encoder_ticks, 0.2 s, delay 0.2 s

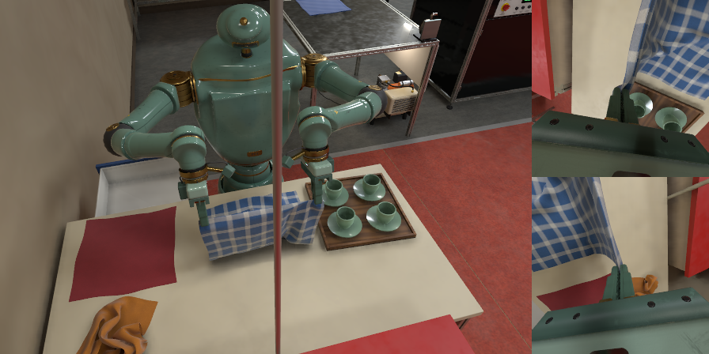R joints 103 38 -71 88 117 -120 -2, 622 -219 1029, 32 1 -95, 95 0 32, 3. L joints 109 20 -80 81 117 -116 10, 619 87 1028, 31 1 -95, -95 -3 -31, 3. Torso joints 238. Base. Camera 1267 -184 1774, -71 14 -69, 22 97 -2
3223,2480,1242,3053,3375,688,2020,3,3291,2272,1140,2966,3380,725,2165,3,238,0,0,2048

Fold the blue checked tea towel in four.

3211,2466,1245,3024,3359,697,1997,0,3280,2259,1141,2933,3370,729,2140,0,238,0,0,2048
